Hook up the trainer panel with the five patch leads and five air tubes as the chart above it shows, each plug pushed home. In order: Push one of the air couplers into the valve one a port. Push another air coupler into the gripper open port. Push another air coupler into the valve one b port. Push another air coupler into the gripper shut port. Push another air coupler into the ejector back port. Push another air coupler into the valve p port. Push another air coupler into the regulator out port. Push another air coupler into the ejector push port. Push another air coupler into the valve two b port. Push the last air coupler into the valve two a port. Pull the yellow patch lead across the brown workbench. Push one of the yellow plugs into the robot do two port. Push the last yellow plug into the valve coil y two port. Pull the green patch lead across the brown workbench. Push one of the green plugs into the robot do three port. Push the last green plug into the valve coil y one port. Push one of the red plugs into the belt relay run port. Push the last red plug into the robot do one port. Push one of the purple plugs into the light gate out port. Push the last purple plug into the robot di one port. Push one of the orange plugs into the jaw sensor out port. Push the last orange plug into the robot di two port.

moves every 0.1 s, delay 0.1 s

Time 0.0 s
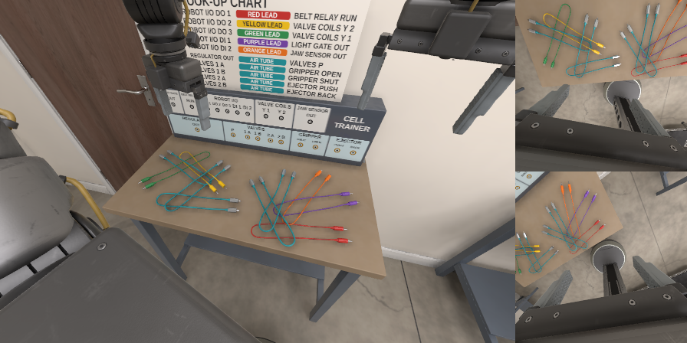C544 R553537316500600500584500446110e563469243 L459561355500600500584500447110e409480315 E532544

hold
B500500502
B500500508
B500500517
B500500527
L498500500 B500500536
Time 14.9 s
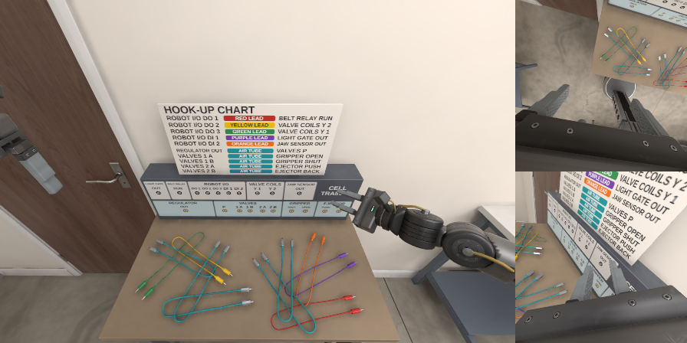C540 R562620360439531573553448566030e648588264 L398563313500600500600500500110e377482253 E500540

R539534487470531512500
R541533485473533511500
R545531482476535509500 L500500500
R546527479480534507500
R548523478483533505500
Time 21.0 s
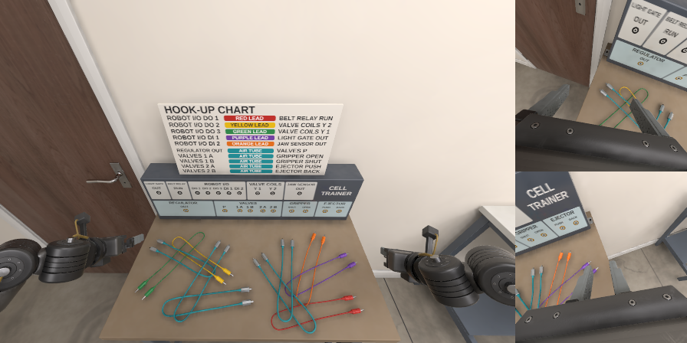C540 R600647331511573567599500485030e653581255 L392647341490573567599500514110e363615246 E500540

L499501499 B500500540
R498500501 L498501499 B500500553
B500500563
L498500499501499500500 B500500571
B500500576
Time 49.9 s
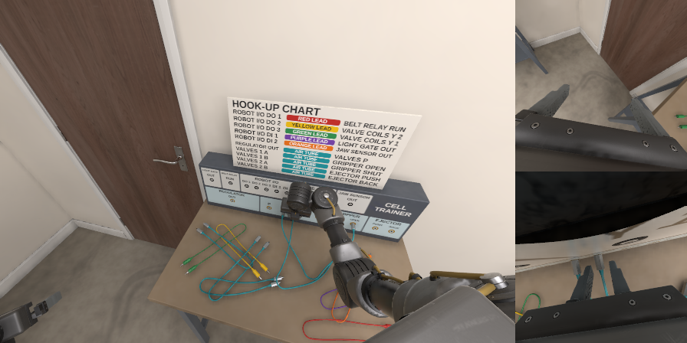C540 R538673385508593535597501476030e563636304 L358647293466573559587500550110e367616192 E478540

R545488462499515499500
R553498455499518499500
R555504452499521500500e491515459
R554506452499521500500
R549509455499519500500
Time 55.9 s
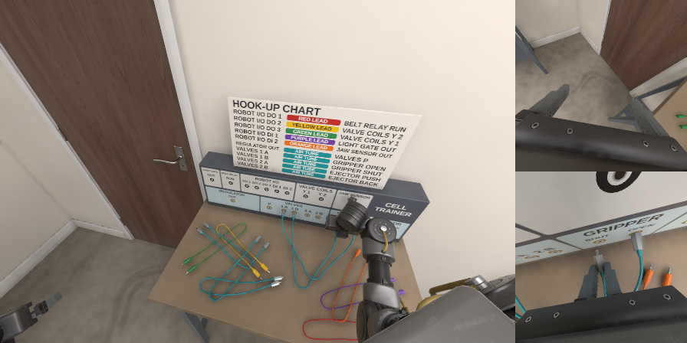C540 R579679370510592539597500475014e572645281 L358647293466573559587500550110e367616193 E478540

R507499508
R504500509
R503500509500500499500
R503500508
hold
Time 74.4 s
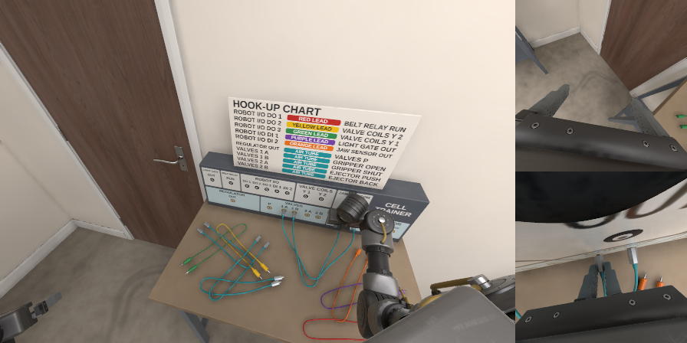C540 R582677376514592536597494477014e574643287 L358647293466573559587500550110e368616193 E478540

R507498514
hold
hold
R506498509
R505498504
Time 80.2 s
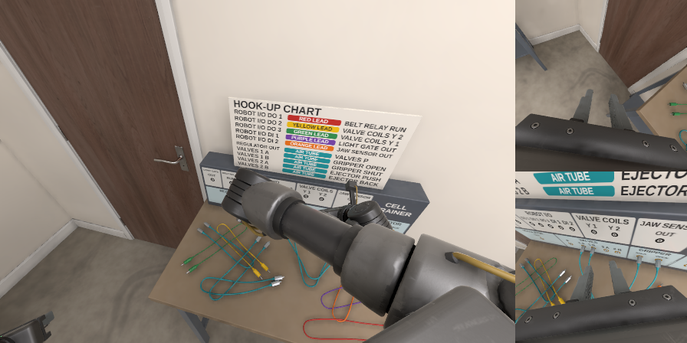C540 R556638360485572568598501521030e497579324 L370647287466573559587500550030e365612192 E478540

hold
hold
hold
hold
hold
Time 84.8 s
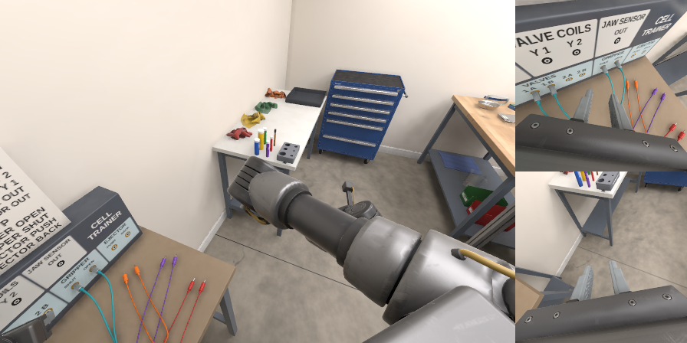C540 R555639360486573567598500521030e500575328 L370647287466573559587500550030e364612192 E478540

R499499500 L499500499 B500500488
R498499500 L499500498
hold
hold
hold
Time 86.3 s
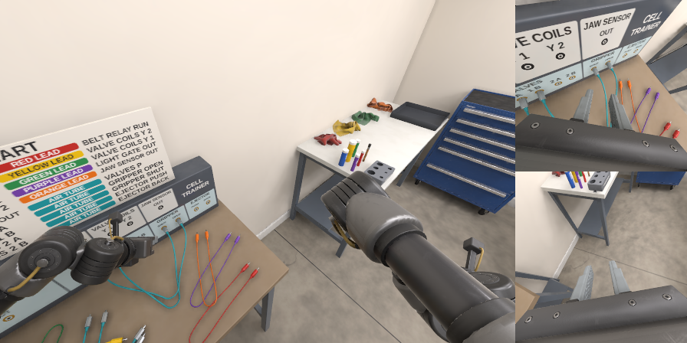C540 R617639309524573564594500465030e553575312 L422647347503573568600500495030e366612270 E511540

hold
hold
L501500500
hold
hold
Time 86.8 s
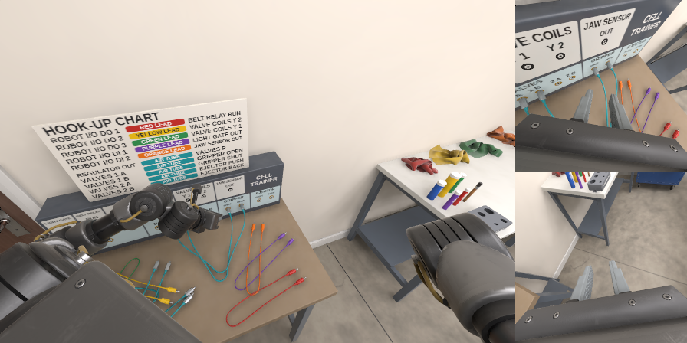C540 R637638268543573553578500437030e577575291 L463647365524573564593500464030e386612310 E529540

L499500500
hold
L498502496
L495507485498502501500
L490513472496504502500
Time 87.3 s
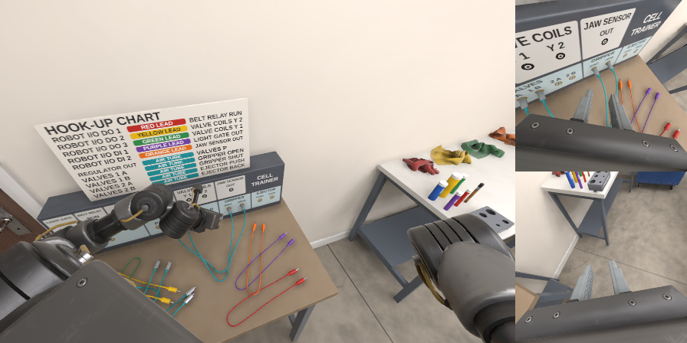C540 R637638268543573553578500437030e577575291 L464647365525573564593500464030e386612309 E529540

L484519461494506503500
L481523453492509504500
L479526449490511505500
L479527447489512506500
L479528446488512507500e482493467
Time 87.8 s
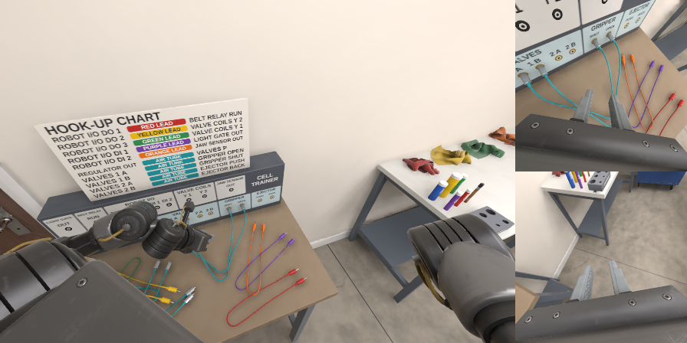C540 R637638268543573553578500437030e577575291 L457656347527581553589500454030e376610296 E529540

L479528446488512507500e485494467
L479528447489512507500
L480527450491511507500
L482526456493509506500
L486525466495506505500
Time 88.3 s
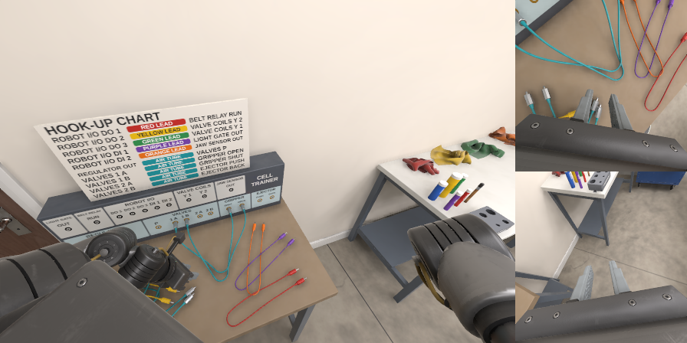C540 R637639268543573553578500437030e577575291 L447670322526591532578500437030e369608279 E529540

L490525477496504503500
L495521488498502502500
L498513495
hold
hold
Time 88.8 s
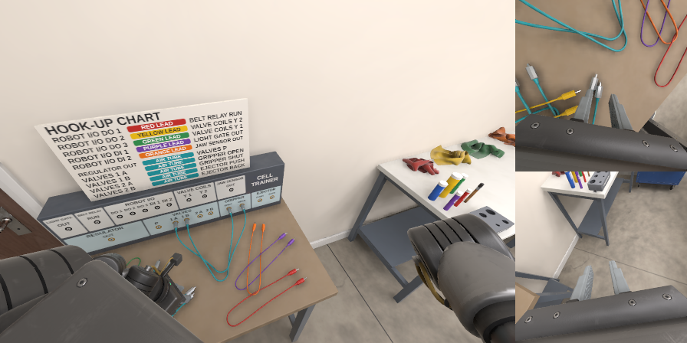C540 R637639268543573553578500437030e577575291 L442680312523594525574500432030e371612263 E529540

hold
L500500500
L500500500500500500490
L495503494
L488506487500499500500
L486515484500497500500
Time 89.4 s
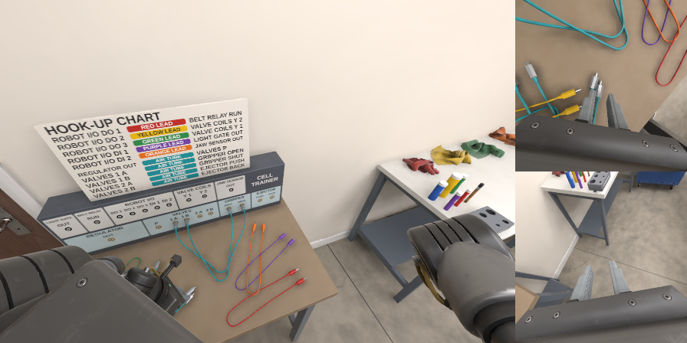C540 R637639268543573553578500437030e577575290 L441681311523594525574500432020e371612261 E529540

L490523489501495499500
L496526495501495499500
L499523499501497500500
L503515504e517514488
L507508509e511513503
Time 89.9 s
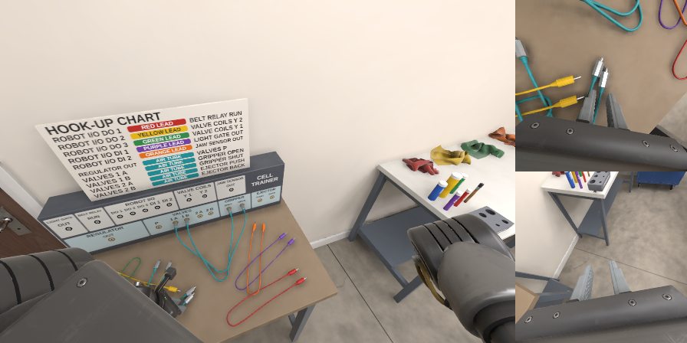C540 R637639268543573553578500437030e577575291 L438691307522594527577500437020e378616242 E529540

L509502512
L509501512
L506500508
hold
hold
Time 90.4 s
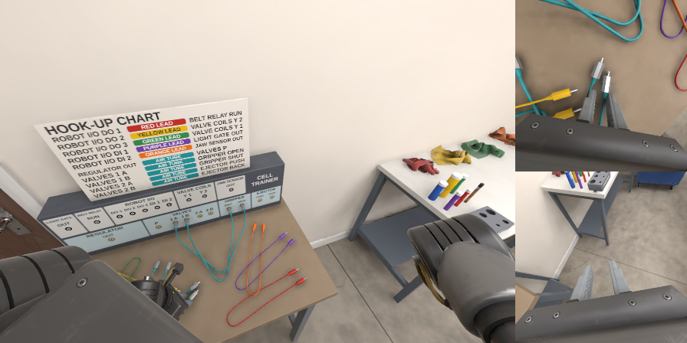C540 R637638268543573553578500437030e577575291 L441692312522594527577500437020e381621246 E529540

hold
L500500500
hold
hold
hold
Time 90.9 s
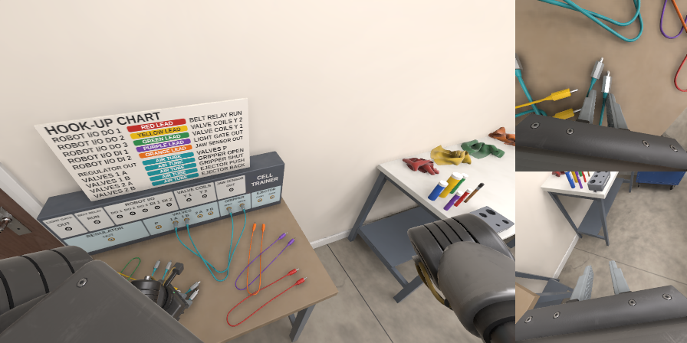C540 R637638268543573553578500437030e577575291 L441692312522594527577500437020e381621246 E529540

L502500498500496500500
L504500496499493500500
L505500497499493501500
L505500501
L505500505
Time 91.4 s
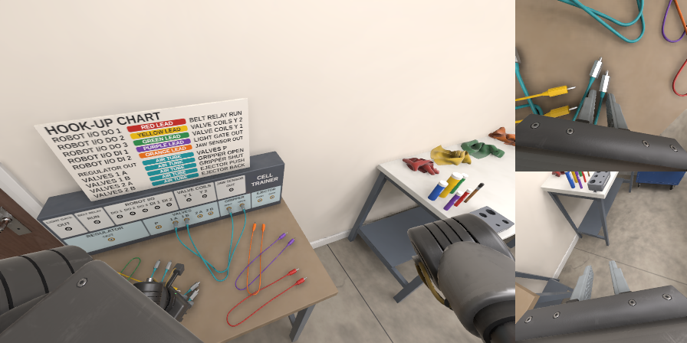C540 R637638268543573553578500437030e577575291 L443692311519594528582500442020e383622245 E529540

L505500508
L504500508
L504500507
L503500504
hold
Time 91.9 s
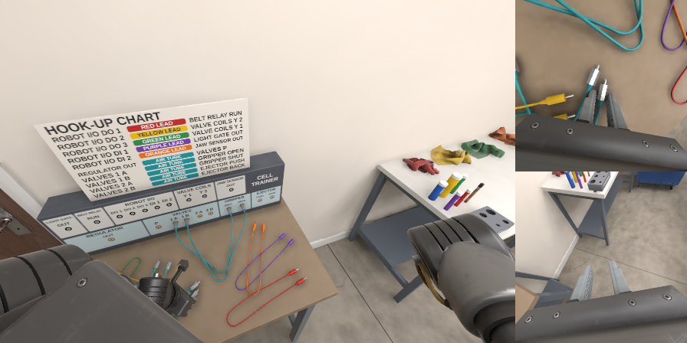C540 R637638268543573553578500437030e577575291 L445692314519594528582500442020e384624249 E529540

hold
hold
hold
hold
hold
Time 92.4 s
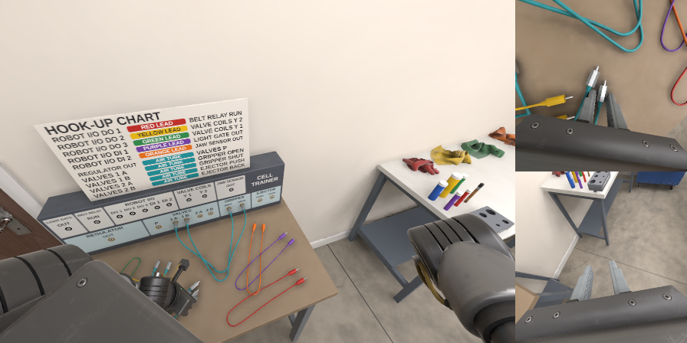C540 R637638268543573553578500437030e577575291 L445692314519594528582500442020e384625250 E529540

hold
L500500500500500500480
hold
hold
hold
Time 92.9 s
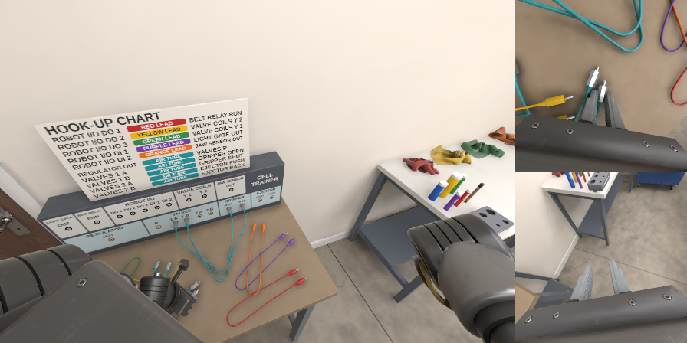C540 R637638268543573553578500437030e577575291 L445692314519594528582500442014e384625250 E529540

L504498500
L518494503501500499500
L534488507501499497500
L549484511503496493500
L557480513504492490500
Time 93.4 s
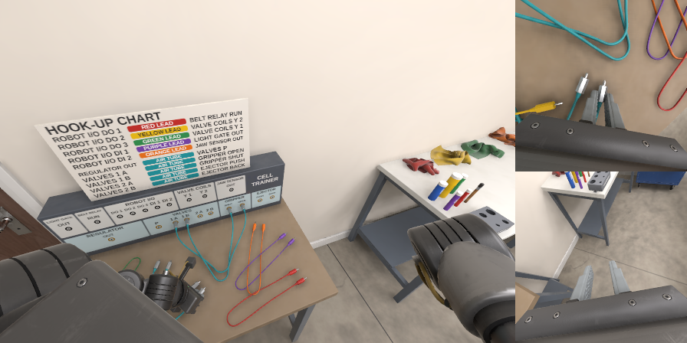C540 R637638268543573553578500437030e577575291 L453689316521593529582499443014e386627253 E529540

L562479513505490486500
L562477514506489485500
L561477514506488483500
L558477518506486484500
L552476527504486484500
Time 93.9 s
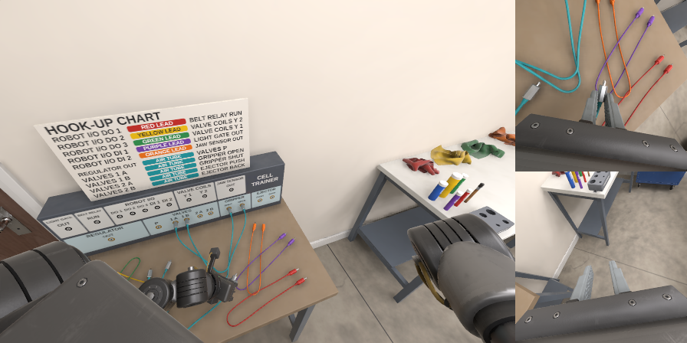C540 R637638268543573553578500437030e577575291 L482679322536584541589483457014e409640247 E529540

L546476536502485486500e576514492
L537477547500485488500e562513518
L530480553498484490500
L526481558496484494500
L526483557493485498500
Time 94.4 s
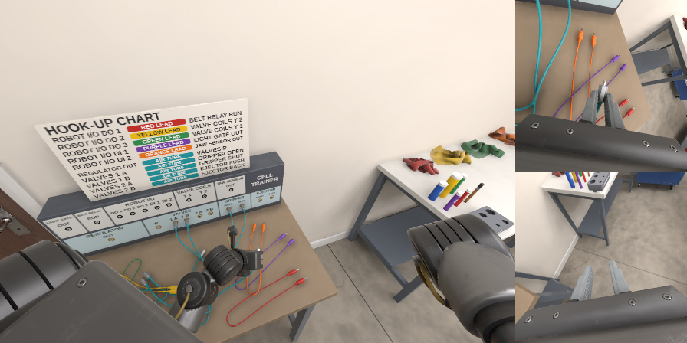C540 R637639268543573553578500437030e577575291 L501669342540576552591465480014e442647246 E529540

L524487557491485502500
L522493556490485506500
L521499556489485509500
L521500555489486511500
L523500553489487513500
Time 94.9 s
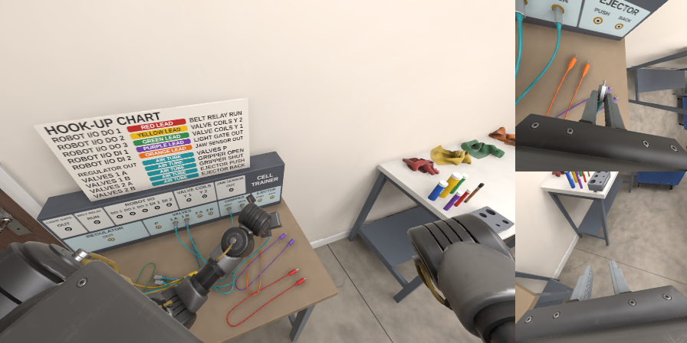C540 R637638268543573553578500437030e578575290 L513666369522585547595471508014e447646288 E529540

L523500552490487514500
L522502553491488513500
L519506553492490512500
L513516545494493510500
L506524535496495507500
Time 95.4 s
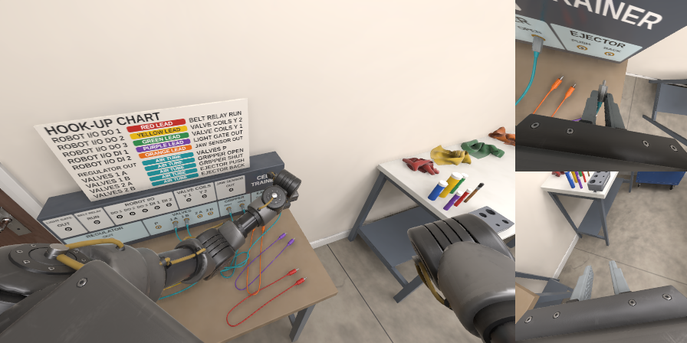C540 R637639268543573553578500437030e577575291 L522667394494594535595495530014e469628319 E529540

L500528522
L498524512
L498516505
L500507501
hold
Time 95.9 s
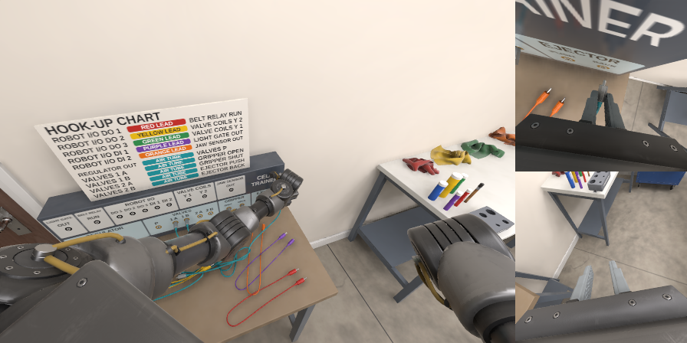C540 R637639268543573553578500437030e577575291 L523677403489594532594500533014e479618326 E529540

hold
hold
hold
L495500504
L489500508501500500500
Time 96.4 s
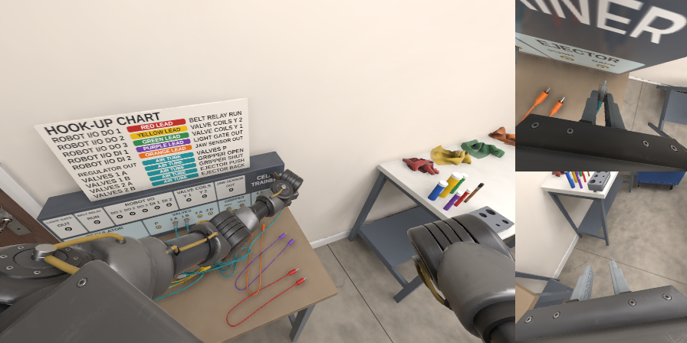C540 R637639268543573553578500437030e577575291 L523678403489594532594500533014e479618326 E529540

L489500510
L492500509
L496500509
L497499508
L499499505
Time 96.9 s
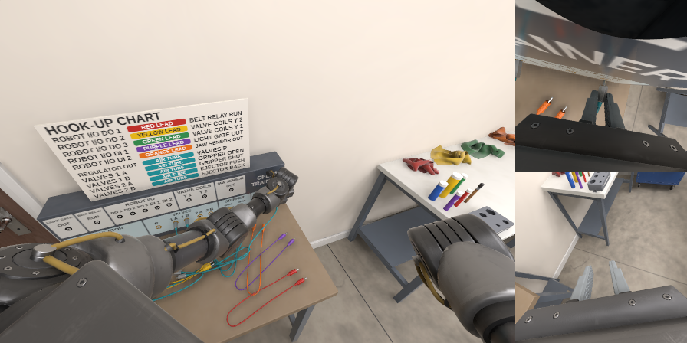C540 R637639268543573553578500437030e577575291 L519678407489594533594500533014e478617328 E529540

L499499503
hold
hold
L498499505
L497499509
L496499511
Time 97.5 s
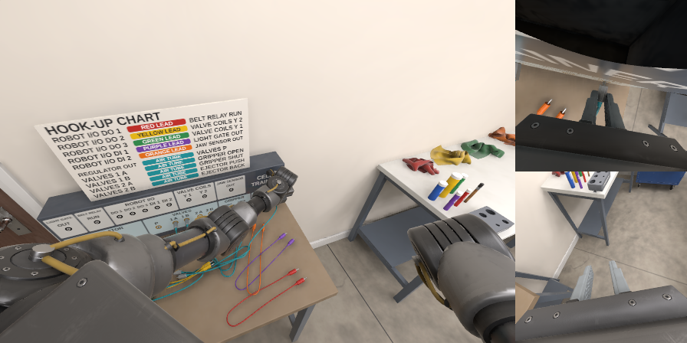C540 R637639268543573553578500437030e577575291 L519678408489594532595500533014e479615329 E529540

L496499511
hold
hold
L499499503
L500499499
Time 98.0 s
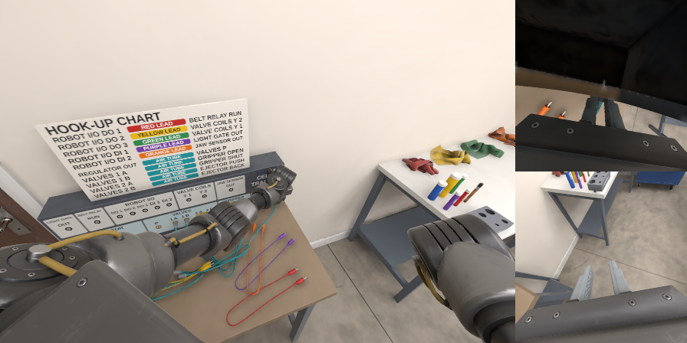C540 R637639268543573553578500437030e577575291 L518678410489594531594500533014e480613331 E529540

L501499498
hold
L500499498
R500500498 L501499498
hold
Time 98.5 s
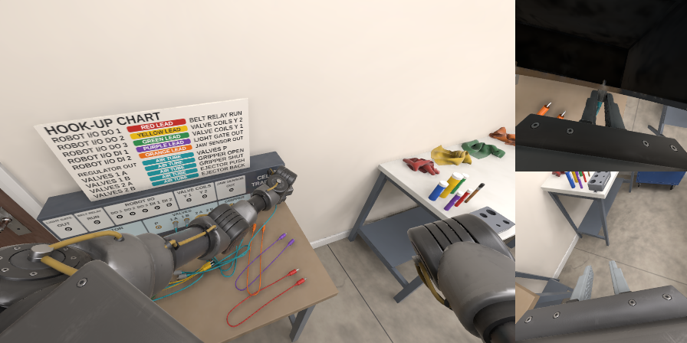C540 R637639268543573553578500437030e577575290 L518678409489594533595499533014e479615329 E529540

hold
hold
L501499498500500500516
hold
hold
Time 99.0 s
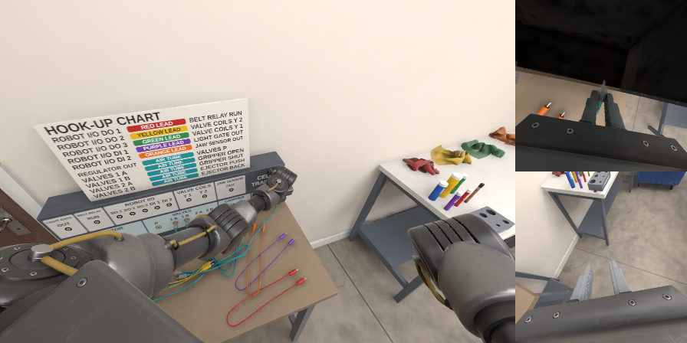C540 R637639268543573553578500437030e577575290 L518678409489594533594500533014e479615329 E529540

hold
hold
R500500501 L499501500
L499492497
L499478491
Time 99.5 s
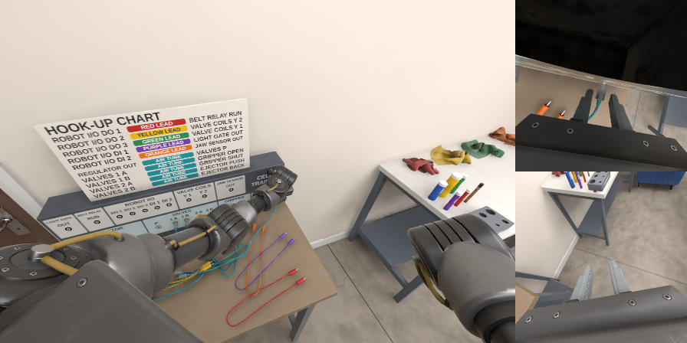C540 R637639268543573553578500437030e577575291 L518678409489594533594500533030e479615329 E529540

L490468485502500499500
L471469480506500497500
L452476475509500495500
L442483473512500494500
L439487471513500494500
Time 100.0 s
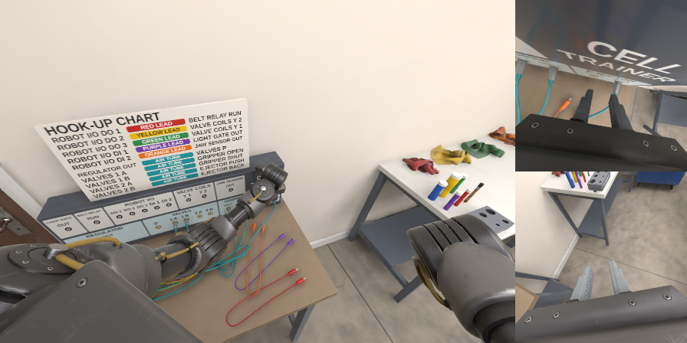C540 R637639268543573553578500437030e577576291 L507665401493591541594492532030e463627323 E529540

L440489470514499493500
L441489469515499493500
L441489469515499493500
L441488469515499494500
L440488469514499494500e440505441
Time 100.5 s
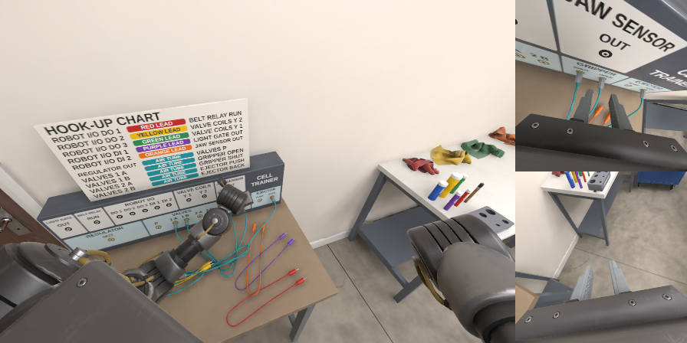C540 R637639268543573553578500437030e577575291 L479659386503579561592474529030e430639302 E529540

L439488468513499495500e452505431
L438488467512498496500e473507420
L438488466510498498500e473499425
L437488466508498500500e454483440
L434489466506498502500e434466453
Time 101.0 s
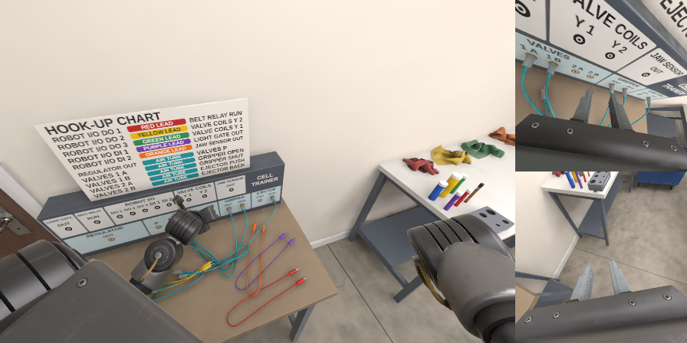C540 R637639268543573553578500437030e577575291 L451653371506566575589463525030e411642270 E529540

L435490466503498503500
L436491466501498505500
L437490465499499507500
L438490464497499508500
L439490465496499510500
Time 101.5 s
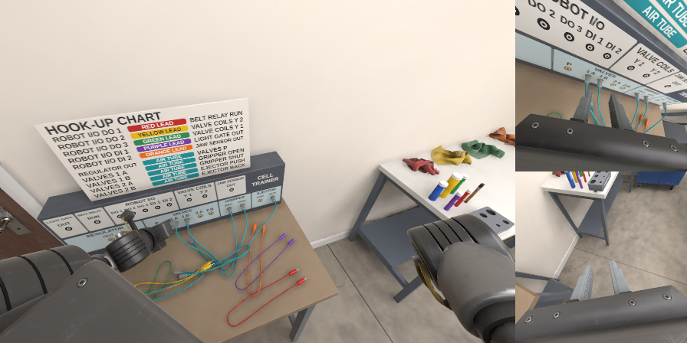C540 R637638268543573553578500437030e578575291 L421649354500564577591469526030e380621250 E529540

R500500499 L438491465495499510500e469440466
L438491465494499511500e486457460
L437491464493499510500e500472456
R501500500 L436491463493499511500e513487454
R501500500 L438492464493499510500e519498458
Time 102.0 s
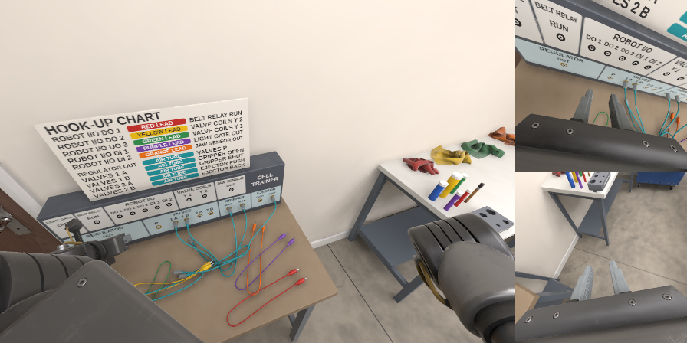C540 R637638268543573553578500437030e578575291 L392644338488570571595486529030e366595233 E529540

L443494466494499508500e524508464
L453503473495499506500e528523474
L466515481497499504500e535537484
L481519489498500503500e531538494
L492513495
